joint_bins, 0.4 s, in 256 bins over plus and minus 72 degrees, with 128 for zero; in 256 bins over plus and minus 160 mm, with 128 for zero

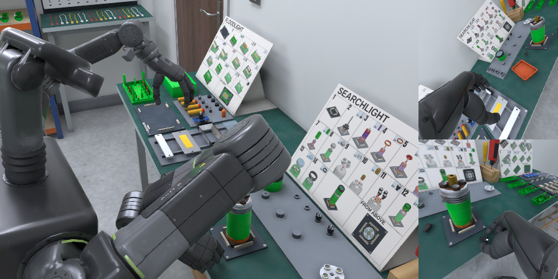R joints 125 0 -123 137 -111 93 28, 370 -56 824, 43 25 -87, 50 -87 0, 13, tips 15 27 124, 15 67 125, 6 44 74, -10 40 66, -21 39 60. L joints 112 74 -78 98 106 -77 -13, 493 349 1007, 0 0 -100, -76 64 0, 68, tips 15 -5 125, 21 -89 126, 4 -88 125, -12 -89 122, -28 -91 109. Torso joints 182. Base. Camera 33 -611 1533, 44 72 -53, 85 -52 0

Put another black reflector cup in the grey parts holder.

125 129 129 128 127 132 128 35 128 128 128 128 128 128 128 128 128 128 128 128 128 128 128 131 128 127 128 129 127 128 182 128 128 128 128 128 128 128 128 128 128 128 128 128 128 128 124 128 128 128
